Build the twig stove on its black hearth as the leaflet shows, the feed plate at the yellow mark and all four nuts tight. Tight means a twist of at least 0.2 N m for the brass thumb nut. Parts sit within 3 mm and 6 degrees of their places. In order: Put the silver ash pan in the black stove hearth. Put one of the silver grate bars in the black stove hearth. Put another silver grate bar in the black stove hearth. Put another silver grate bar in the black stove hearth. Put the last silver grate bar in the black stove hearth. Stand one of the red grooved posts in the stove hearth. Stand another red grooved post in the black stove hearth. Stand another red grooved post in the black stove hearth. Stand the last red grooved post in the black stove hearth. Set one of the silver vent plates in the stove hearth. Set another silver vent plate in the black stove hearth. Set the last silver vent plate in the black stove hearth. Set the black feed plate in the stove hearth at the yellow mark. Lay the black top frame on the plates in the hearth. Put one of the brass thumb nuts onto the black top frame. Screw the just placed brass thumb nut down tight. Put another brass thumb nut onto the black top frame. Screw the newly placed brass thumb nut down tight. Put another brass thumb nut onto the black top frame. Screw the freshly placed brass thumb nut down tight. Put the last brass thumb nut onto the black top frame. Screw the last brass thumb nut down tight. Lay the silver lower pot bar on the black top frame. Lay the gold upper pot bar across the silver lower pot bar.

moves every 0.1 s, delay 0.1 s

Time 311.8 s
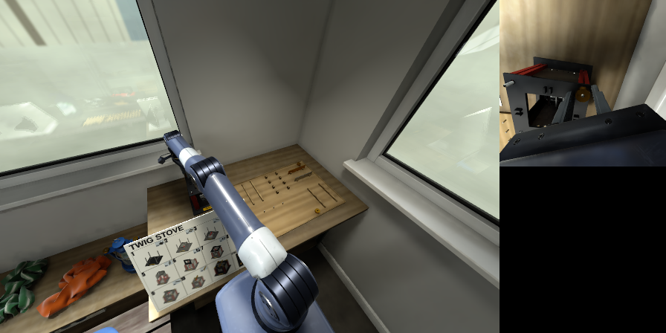C544 R415667406500600500423500564035e468596340

R508469497500499500500
R516464495500497500500
R531473493500495500500
R543491491500493500506
R550503489500491500500
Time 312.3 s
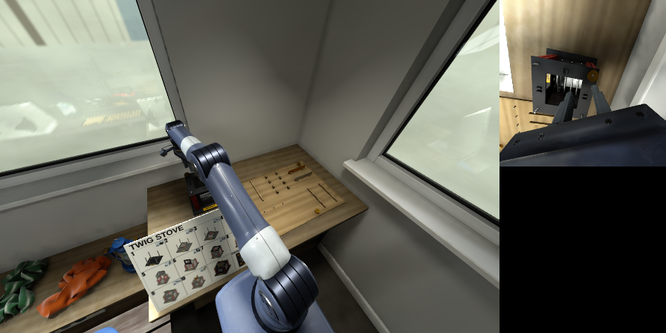C544 R427655403500600500419500558040e476576336

R553509488500490500500
R553512489500490500500
R554512489500490500500
R552512489499491500500
R552512490499491499500
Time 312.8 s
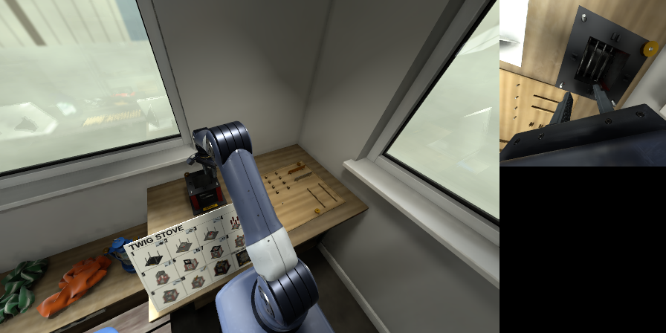C544 R456661397499600500409499542041e491560332

R552512490500490499500
R553512489500490500500
R553512489500491500500
R552512489500491499500
R552512489500490499500
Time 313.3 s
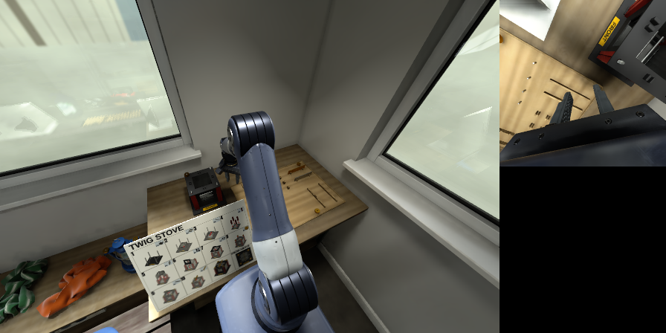C544 R484668392500600500403500524041e504553331

R552512490500490500500
R552512490500491500500
R553512489500491500500
R553512489500491499500
R552512490500491499500
